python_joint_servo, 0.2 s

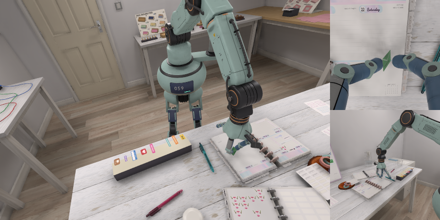R joints -19 49 84 -3 41 120, 524 194 810, -1 1 -100, -16 -99 0, 80, tips 0 -11 146, 18 10 146, -96 55 128. Torso joints 280. Base. Camera 942 23 1353, -78 -14 -62, -6 99 -14
arm.servo_j([-0.333, 0.858, 1.460, -0.050, 0.708, 2.103])
arm.gripper.move(0.080)
arm.move_thumb(0.000, -0.011, 0.146)
arm.move_index(0.018, 0.010, 0.146)
arm.move_middle(-0.096, 0.055, 0.128)
torso.move(0.280)
base.move(0.000, 0.000, 0.000)

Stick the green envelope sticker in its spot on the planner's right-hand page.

arm.servo_j([-0.302, 0.862, 1.458, 0.039, 0.704, 2.005])
arm.gripper.move(0.079)
arm.move_middle(-0.098, 0.057, 0.126)
